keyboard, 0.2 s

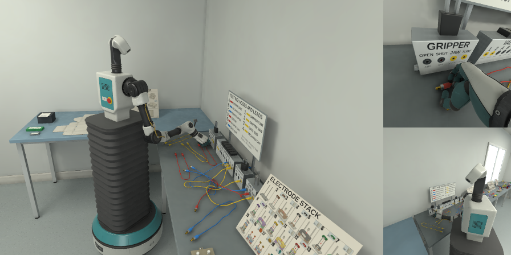R 132 846 1768, 18 90 39, 91 0 -42, 18, tips 17 24 106, 17 70 107, 6 44 74, -10 40 66, -22 39 60. Base. Camera 846, 1 37 93, 100 -4 0

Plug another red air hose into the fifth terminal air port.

> f2 x4 thumb 1 5 0 index 1 -5 0
